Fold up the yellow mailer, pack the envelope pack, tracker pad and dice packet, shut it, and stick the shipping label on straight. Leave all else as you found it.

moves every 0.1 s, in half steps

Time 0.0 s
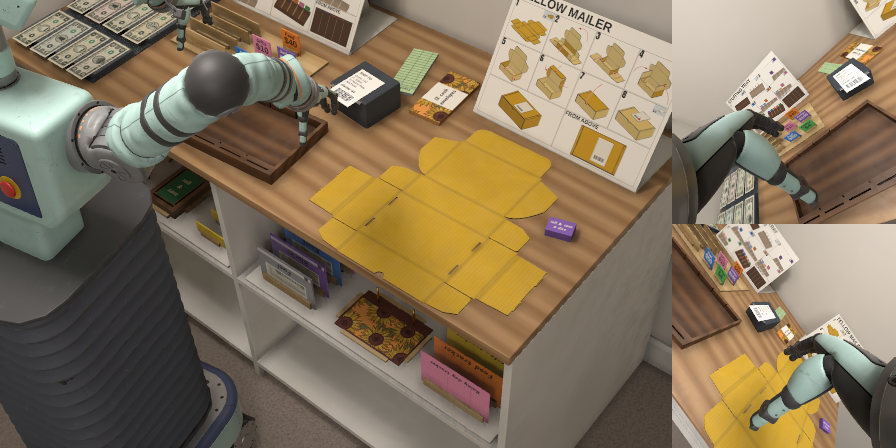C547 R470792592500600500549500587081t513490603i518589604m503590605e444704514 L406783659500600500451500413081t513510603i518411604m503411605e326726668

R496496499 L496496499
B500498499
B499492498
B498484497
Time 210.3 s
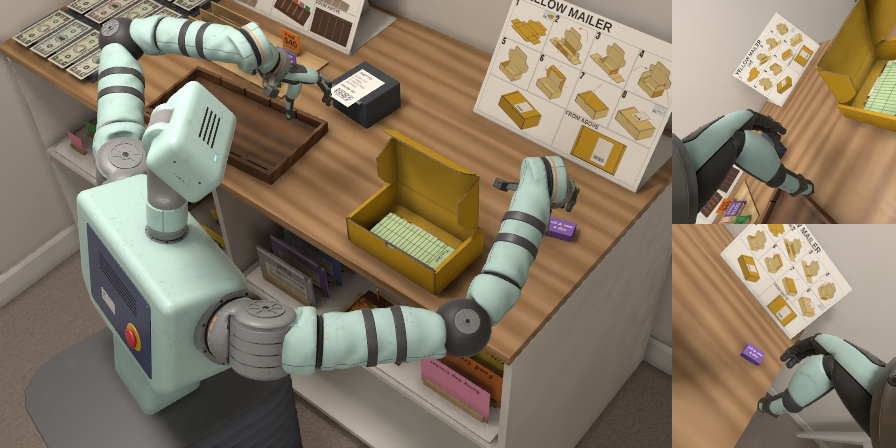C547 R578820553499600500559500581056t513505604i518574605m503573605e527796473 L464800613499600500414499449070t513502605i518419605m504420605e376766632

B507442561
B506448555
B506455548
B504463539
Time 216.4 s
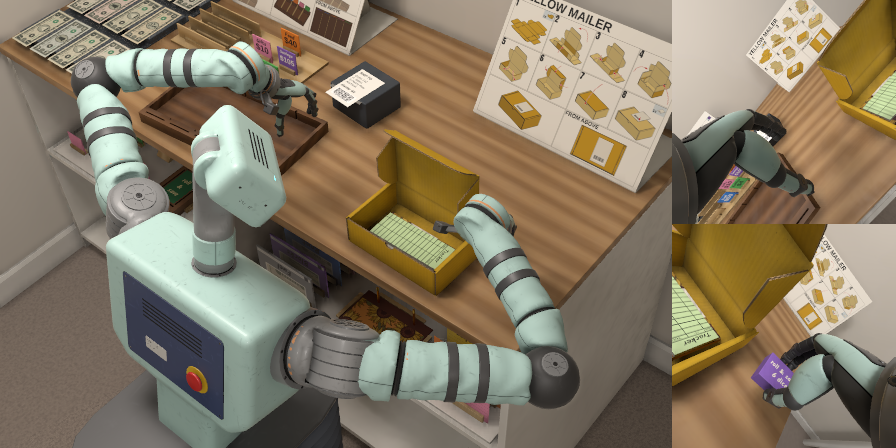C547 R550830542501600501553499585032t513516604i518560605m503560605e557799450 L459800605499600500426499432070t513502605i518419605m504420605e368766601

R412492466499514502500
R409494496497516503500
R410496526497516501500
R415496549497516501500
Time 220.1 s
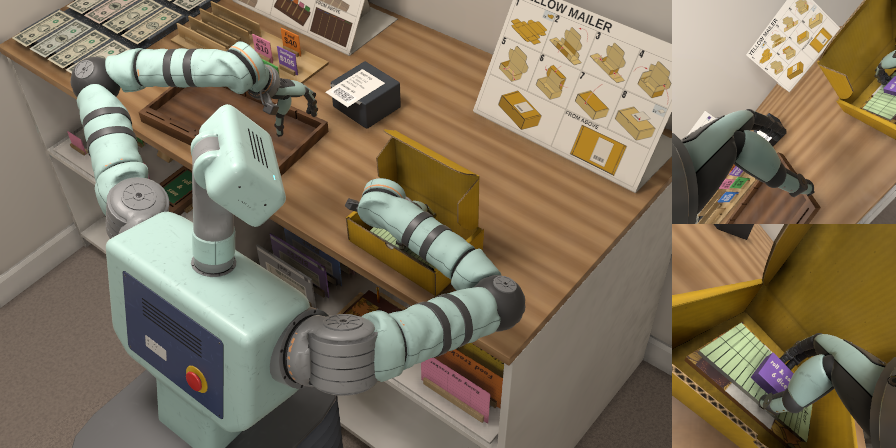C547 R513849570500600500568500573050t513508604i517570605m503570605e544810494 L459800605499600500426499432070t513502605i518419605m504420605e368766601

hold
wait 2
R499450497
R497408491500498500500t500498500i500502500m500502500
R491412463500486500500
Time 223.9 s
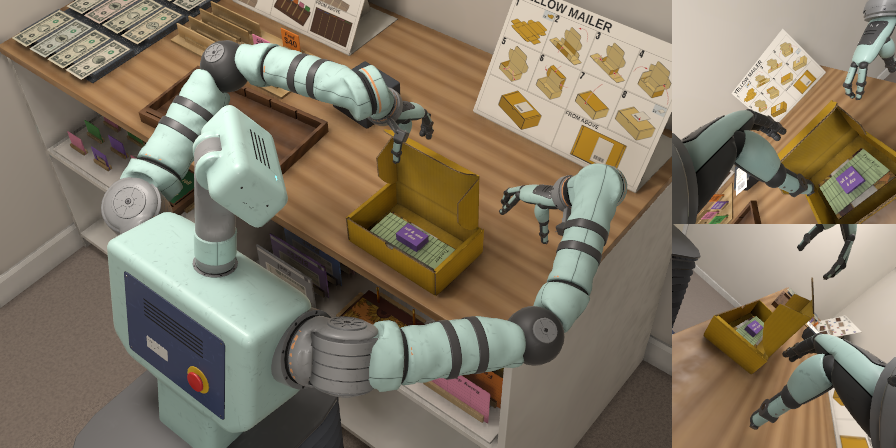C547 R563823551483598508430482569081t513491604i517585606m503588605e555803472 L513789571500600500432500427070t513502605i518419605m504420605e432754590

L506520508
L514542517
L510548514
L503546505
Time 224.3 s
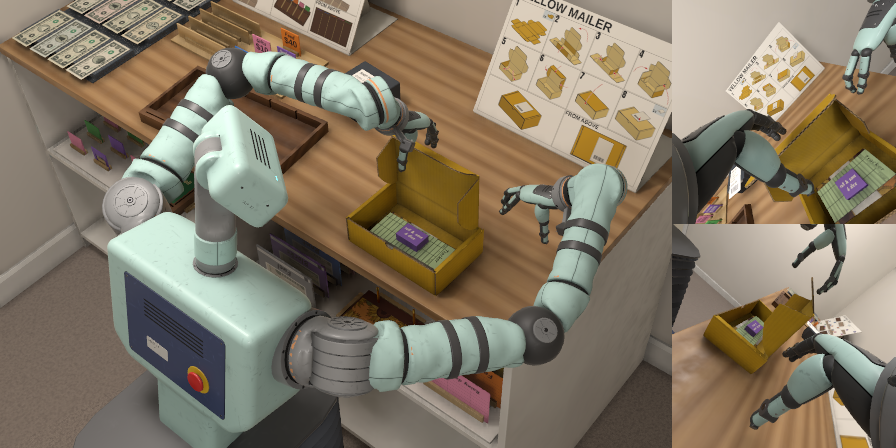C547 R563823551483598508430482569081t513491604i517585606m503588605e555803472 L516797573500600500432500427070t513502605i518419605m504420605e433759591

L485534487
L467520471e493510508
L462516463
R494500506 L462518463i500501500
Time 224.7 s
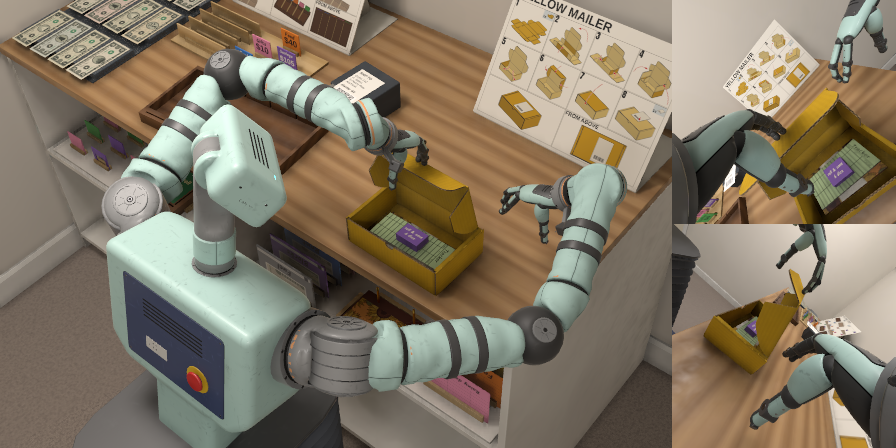C547 R563823551483598508430482569081t513491604i517585606m503588605e555802472 L511803568501600501432501427071t513502605i518419605m504419605e432760593

R488520538501500504500 L463522465497500501500
R479540571501502509500 L464524468
R467548584504502508500 L466528468
R455546582505502506500 L466530468
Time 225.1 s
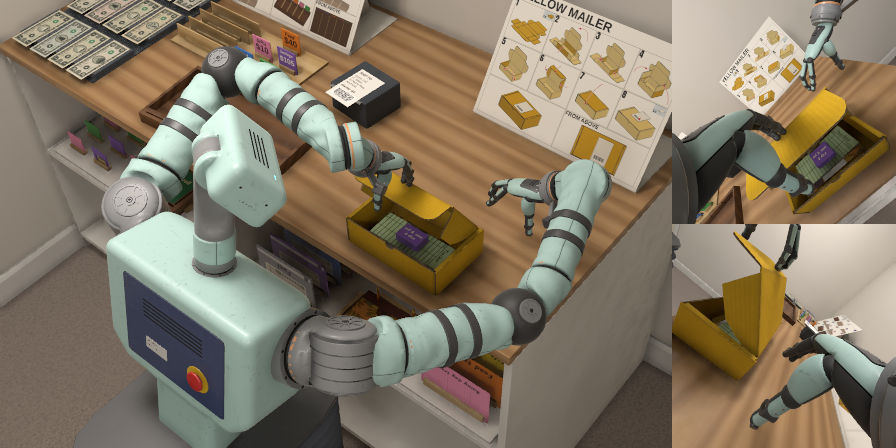C547 R559831564477597509432478570081t513491604i517585606m503588605e550806484 L504808560501600500432501427069t513502605i518420605m504420605e431759593

R441542574 L468534469m499500501
R431538566 L474532475
R426538562 L493518496497500503500
R424538560 L515504519496500505500
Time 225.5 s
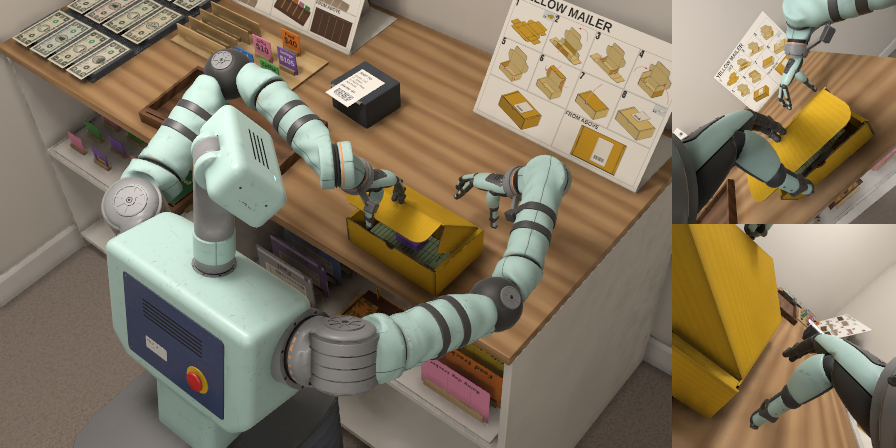C547 R542842581476597510432476570081t513491604i517585606m503588605e543811495 L500815556499600500432499427068t513502605i518420605m503423605e432760592

R427534550 L523506528491500508500m500497500
R437530532 L523514528489500509500m500495500e502542513
R454520506 L521516526488500511500m500495500
R471510486 L518514523488500511500m500493500
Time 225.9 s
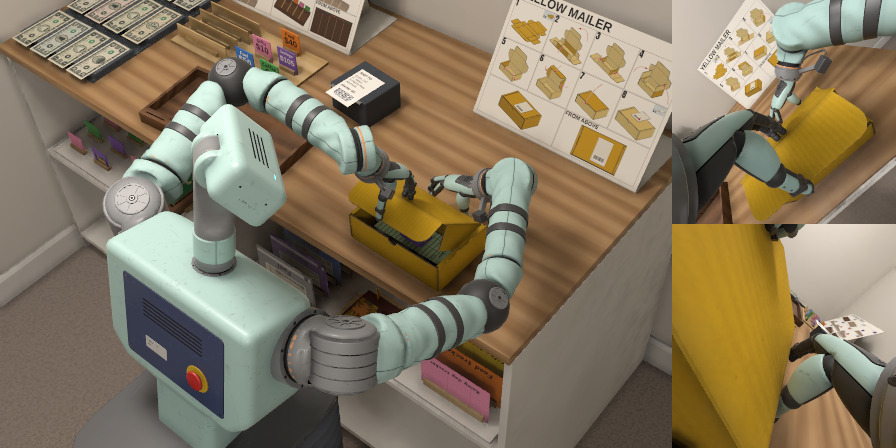C547 R530848586476597510432477570081t512490604i517585606m503588605e538816498 L505818562492599491432488428070t513502605i518420605m503419605e433766594

R486502483 L509506511
hold
Ri501504499 Lm500501500
R496498499 Lm500502500
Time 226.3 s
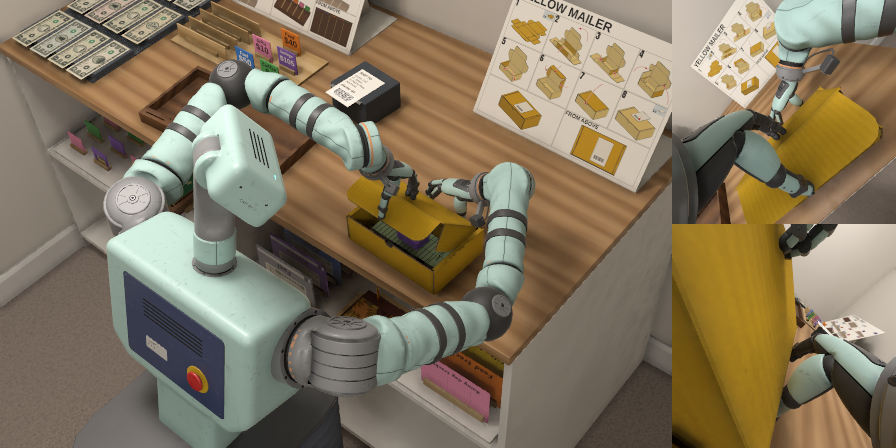C547 R530848584476597510432476570081t512491604i517586605m503588605e539818496 L506819563491599490432486428072t513503605i518420605m503418605e433768595

Ri502505498 Lt500499500
Li500499500
L499498497t500498500
L499496496
L499496496
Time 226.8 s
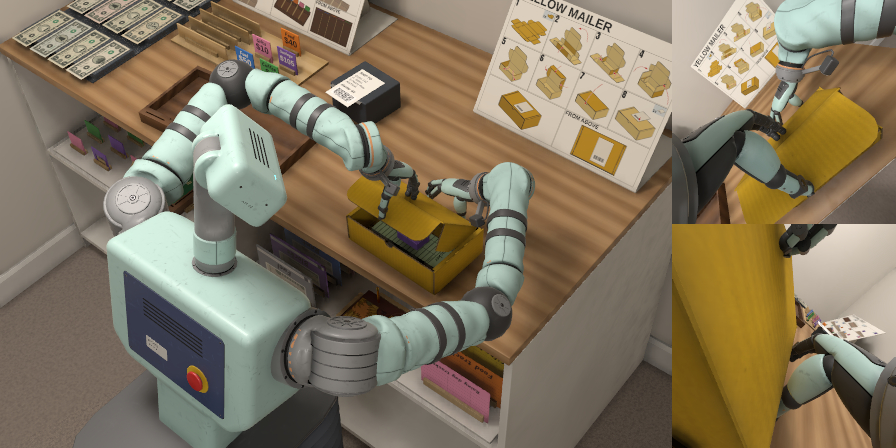C547 R530848585476597510433476570081t513491604i518587605m503588605e539818496 L506818563491599490432486428071t512503604i518419605m503419605e433768595

Li500501500
Ri501504499
hold
L499500497503500497500t501498500
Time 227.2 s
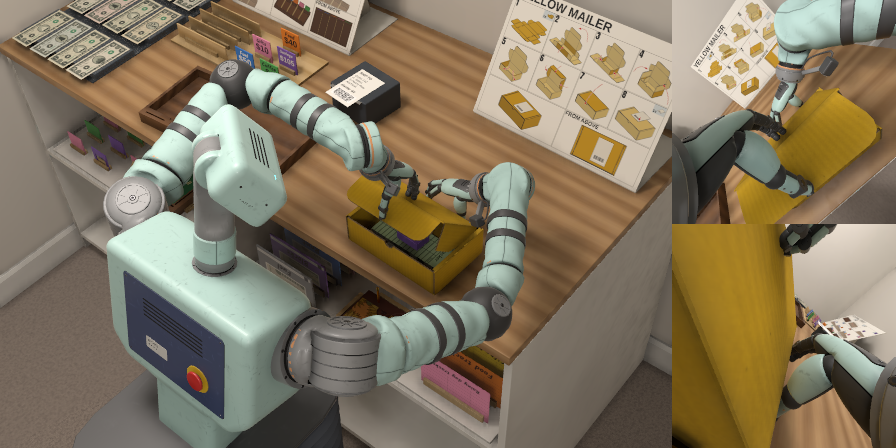C547 R530849584476597510432476570081t513491604i518589604m503588605e539818496 L506818563491599490432486428071t512502604i518419605m503419605e433768594

L498504499509502490500m501501500
L498508499515502486500
L498512499516502484500m500501500
Ri500499500 L498512499516502484500
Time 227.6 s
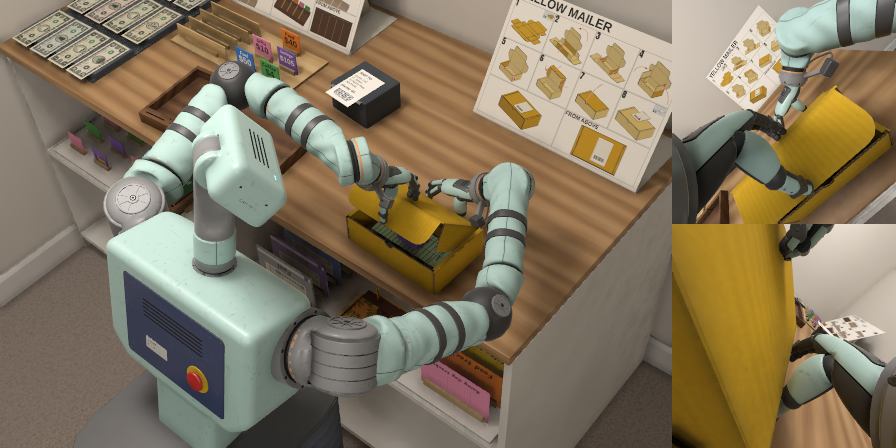C547 R530849584476597510432476570081t513491604i518590604m503588605e539818496 L506821563501600501430501428070t513502604i518419605m504420605e433769595

L497512501516500484500
L501514503515500486500
L505518506512500487500t500498501
L506520508509500490500m500499500
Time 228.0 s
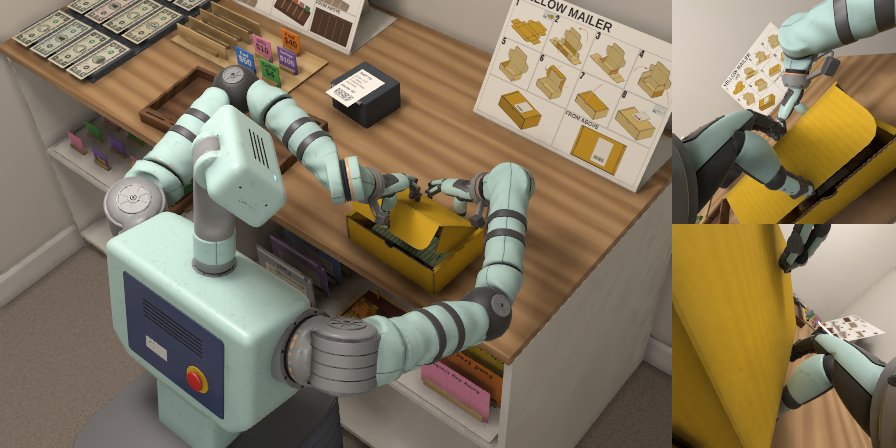C547 R530848584476597510432476570081t513491604i518589604m503588605e539818496 L507824564510599510431514429071t513503604i518419605m503420605e434771595

Ri500500501 L508518509506500494500
L509516511
Ri500499501 L509516511
Ri501498501 L506514508t500495501
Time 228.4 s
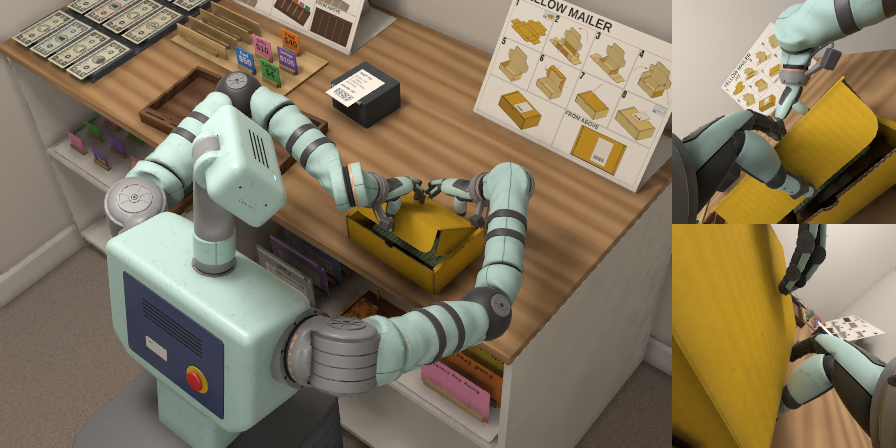C547 R529848584476597510432476570081t513491604i517588605m503588605e539818496 L510829567512598513431518429073t513505604i518419605m503419605e434775595

L501512503t499494501
L498512499
L497512497503500497500t499493501
L495510496
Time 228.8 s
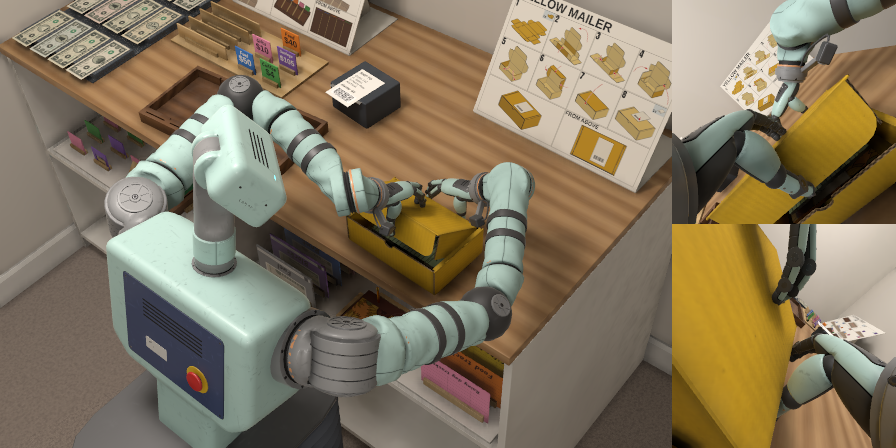C547 R529848584476597510432476570081t513491604i518588605m503588605e539818496 L510831567514598514432519430072t513504604i518419605m503419605e435777595

L493510496503500497500t500493501
L495510496503500497500m500501500
hold
Lt500493501
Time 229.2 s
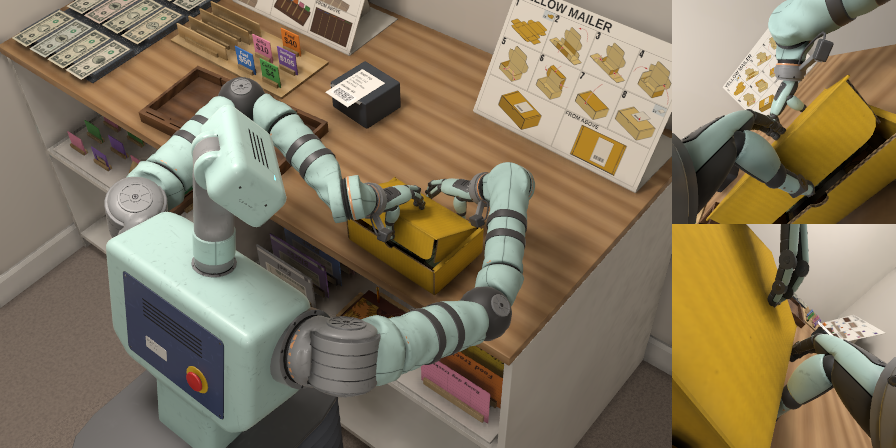C547 R529848584476597510433476570081t513491604i518588605m503588605e539818496 L509833566516598516432522430072t513503605i518418605m503418605e435779595

hold
Li500502501m500502501
L498502499500500500500
L496506499m500503501
L496510499500498500500t500496500m500501500
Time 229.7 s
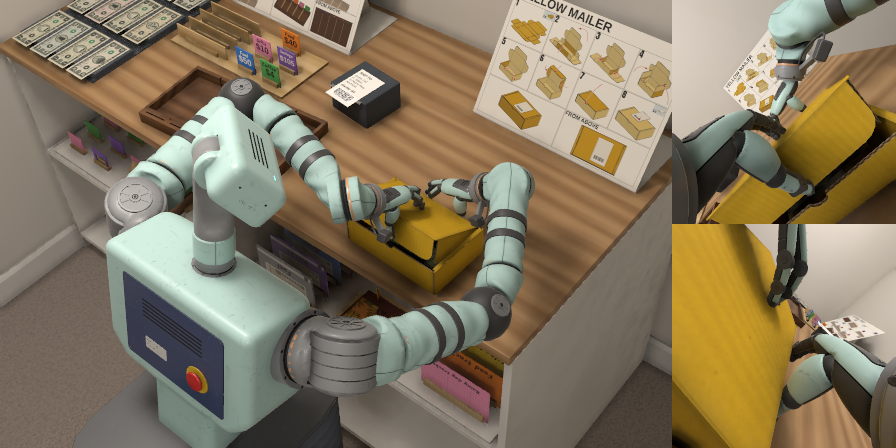C547 R529848584476597510433476570081t513491604i518588605m503588605e539818496 L509833566516597516432523430071t513502605i518418605m503418605e435779595

L496510501t500495501i500504501m500502500
Ri500499500 L496510499t500493501i500505501m500503500
L496510499497500503500
L494508498
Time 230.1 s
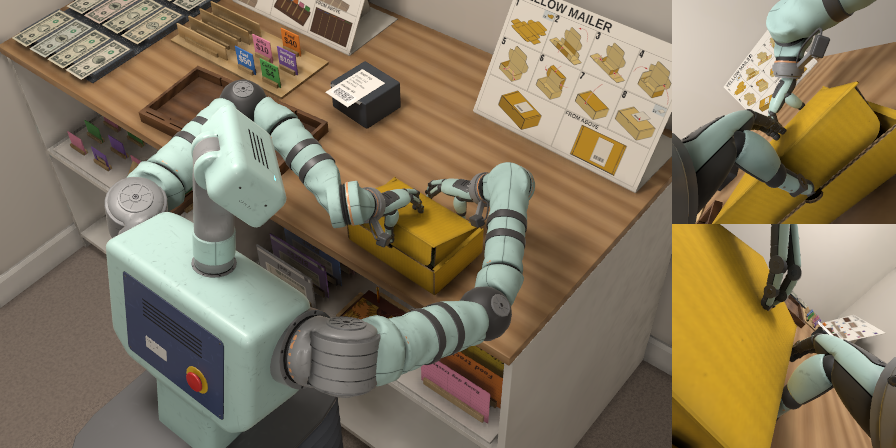C547 R529848584476597510432476570081t513491604i517587605m503588605e539818496 L509835566516597517433523430071t513502605i518419606m504418605e436780595

L494506498497498503500
Ri501501500 L495508496494498506500t500496500i500502500m500502500
L494508494491500510500t500499500i500501500m500501500
Ri501501499 L492504491485500514500t500501500i500499500m500499500
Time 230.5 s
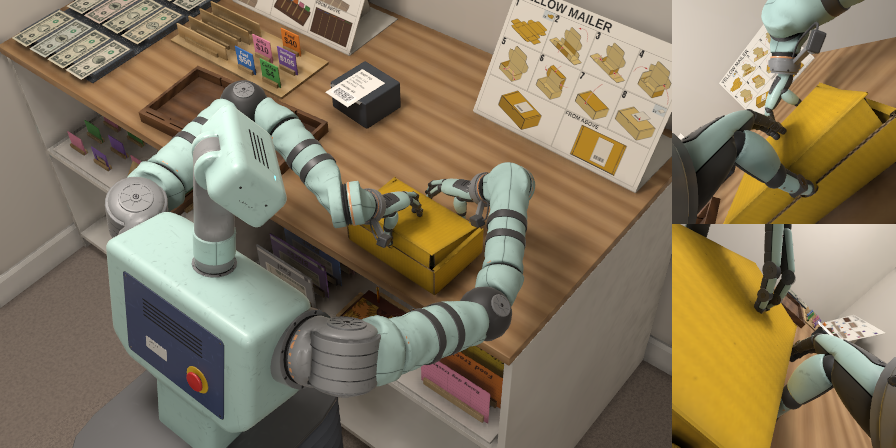C547 R530848584476597510432476570081t513491604i518588605m503588605e539818496 L508836565513598513432519429072t513502605i518419605m504417605e436780595

L491502489479500521500t500502500i500499500
Ri500501500 L491500489475500526500t500501500i500501500m500502500
L492500491475500526500t500501500i500501500m500502500
L494498494479500521500t500504500i500497500m500498501
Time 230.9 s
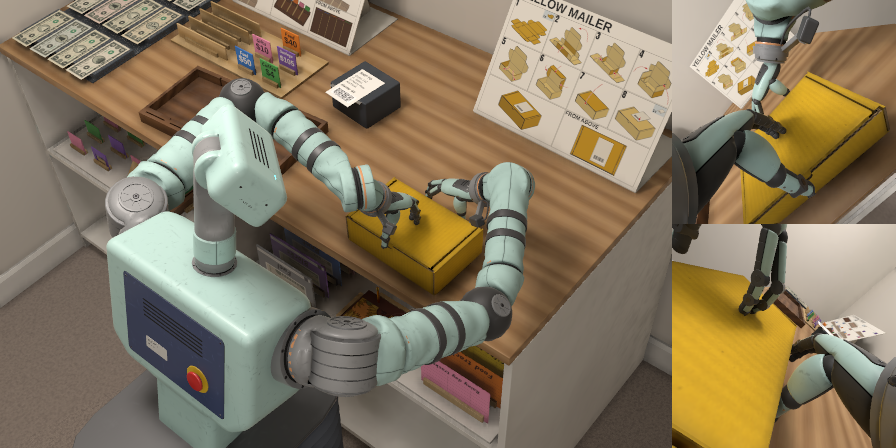C547 R529848584476597510432476570081t513491604i518589604m503588605e539818496 L506837563496600496431495428074t513503605i518418605m504415604e435779595

Li500496500m500497501
L498498499
Ri500499500 Lm500498500
hold
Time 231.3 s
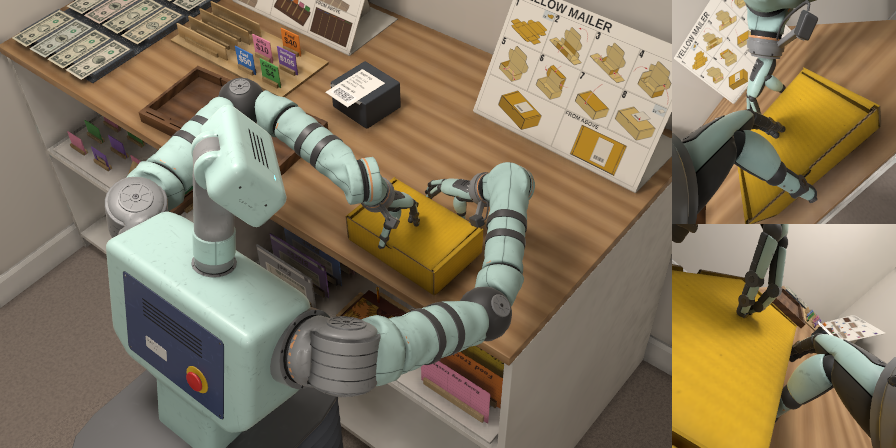C547 R529848584476597510432476570081t513491604i518588605m503588605e539818496 L506837562492599492432488428081t513507604i518414605m504414605e435779595

hold
Lm500497500
R503484499t500504501i500497501m500497500 L497484501t500494500i499504500m500505501
R515458499497500495500t500505501i500494501m500498500 L497452503i499509500m500506500
R525438495497500491500t500514503i500487502m500494501 L489440522501500496500t500490500i500511500m500511500
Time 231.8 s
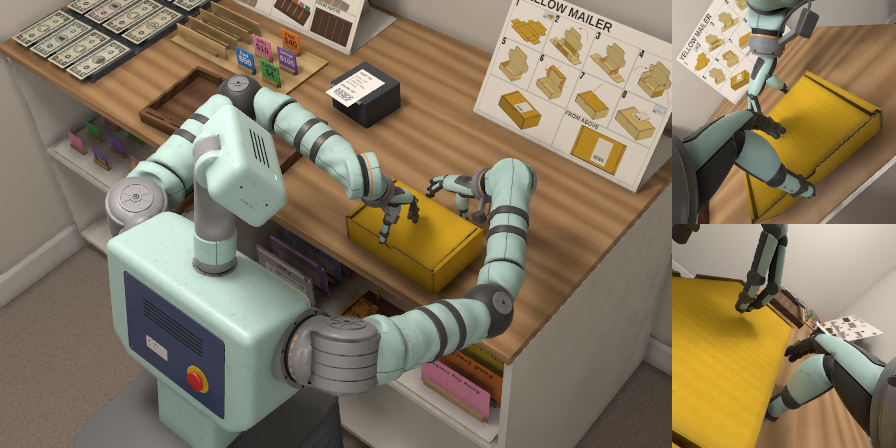C547 R530846584477597510432477570081t513493604i518586605m503586605e540815496 L506834563492599491432488428075t513504605i518417606m504415605e434776595

R525430489497500491500t500523503i499482502m500491501 L472458556507502490500t500496501i500501500m500501500
R519434474494500487500t500502500i500499500m500496500 L461478584512502487500t500487500i500505500m500504500
R509442446491498482500t500501498i500502499m500494499 L457490595515502486500t500496500i500503500m500504500
R503448423492496481500t500498497i500499498m500491499 L456494597515502486500t500498499i500503499
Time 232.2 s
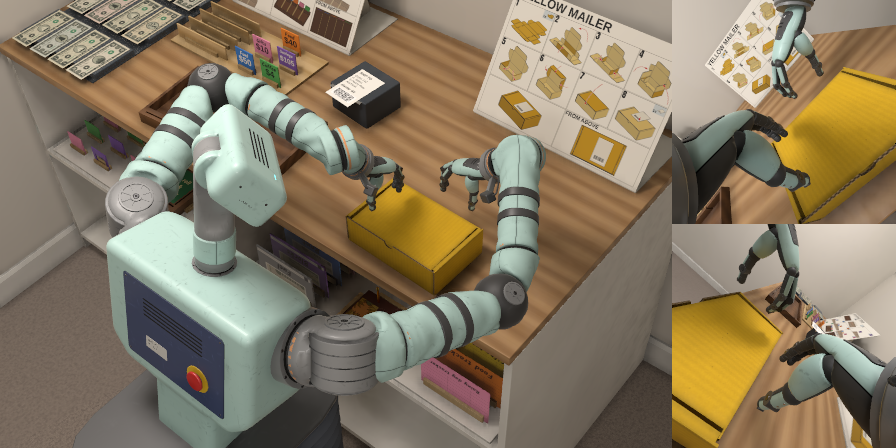C547 R536831578488599505430488570060t513505606i518576606m503579605e546807492 L499827580501600500430500429055t513492605i518426606m504423605e418775603

R502454415492496481500t500503498i500493499m500488500 L457494595515502486500t500499499i500503499m500505500
R500464429490496484500t500508499i500491499m500490500 L458494594516502484500t500497500i500504500m500505500
R499482464494498492500i500496500m500497500 L457494595516502484500i500504500m500505500
R499494491t500501500m500499500 L458496598516502484500t500496500i500505500m500505500
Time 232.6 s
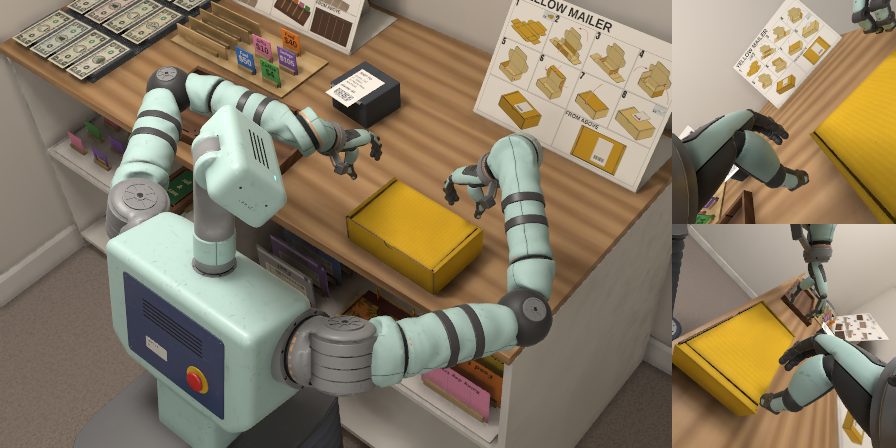C547 R537824564500600501428500569044t513511604i517568605m504567605e552803481 L489826601513599511430517431049t513491605i518430605m504429605e397779608

R498498499t500501500i500498500m500499500 L458496598514502483500t500495500m500501500
Rt500511499i500491499m500495499 L459494596513502485500t500488499i500508500m500503500
Rt500501500i500499500m500498500 L458494594515502486500t500498500i500502500m500504500
Rt500505500i500497500m500498500 L458494594516502484500t500495500i500504500
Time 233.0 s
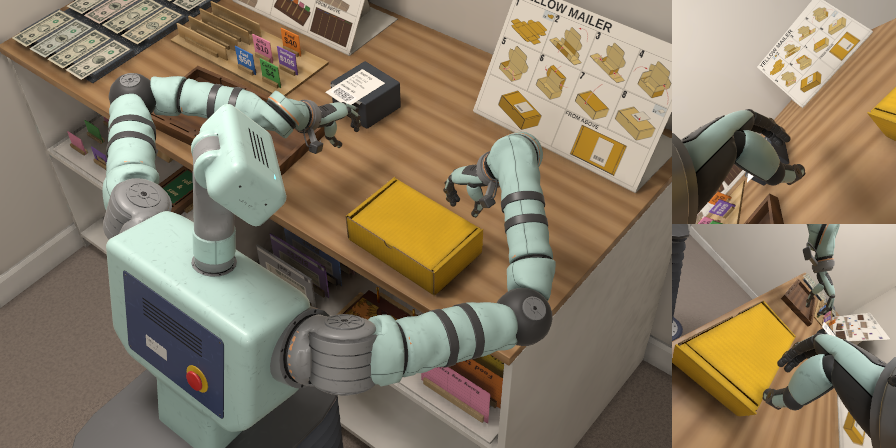C547 R537824564500600500428500569034t513517604i517562605m504565605e552803481 L480825624524595521431532435036t513483604i518436605m504433605e379782607

Rt500496501i500503501m500501501 L457494595516502484500t500502500i500500501m500501500
Ri500502500m500501500 L458496598516502484500t500501500i500500501m500501500e459500489
Rt500497500 L459496596514502483500t500495499i500503499m500502499e465506491
Re501496503 L463500591517502480500t500499500i500503499m500502500e475524494
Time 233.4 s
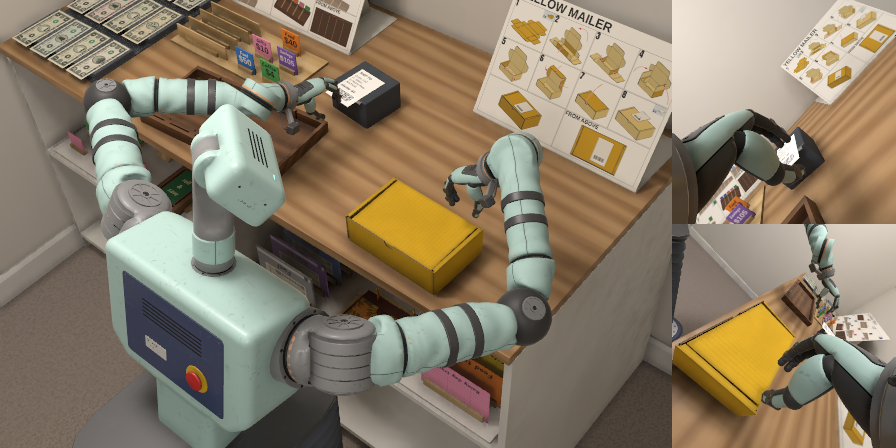C547 R537824564500600500428500569040t513513605i518565605m504566605e552803481 L471824646535588531434547441035t513483604i518437606m504435605e368782604

L472516581520500477500t500498500i500503499m500505500
L485534560522500476500t500498501i500503501
L502558532523500474500m500505500
L506556514520500477500t500497500i500501500m500501500
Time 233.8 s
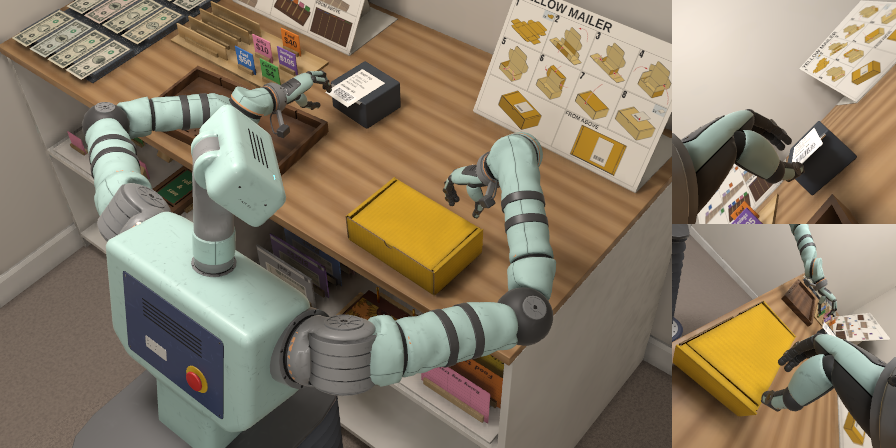C547 R537824564500600500428500569041t513513604i518566605m504566605e552802481 L468832660550575544444566451027t513480605i518441606m504440605e366799602

L501532504511498487500t500489497i500507498m500504499
Lt500499500i500501500m500502500
hold
hold
